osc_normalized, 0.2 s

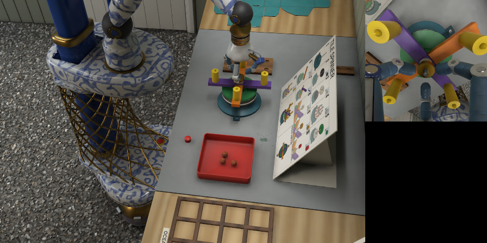R 528 27 131, 0 0 -100, -78 -63 0, 35, tips 0 -27 132, 23 12 132, -22 11 132. Base. Camera 983 -1106 1228, -36 58 -73, 89 46 -7

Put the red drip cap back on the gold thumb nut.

[-0.015, -0.044, 0.248, 0.000, -0.004, 0.073, 0.48, 0.000, 0.000, 0.000, 0.000, 0.000, 0.000, 0.000, 0.000, 0.000, 0.000, 0.000, 0.000]
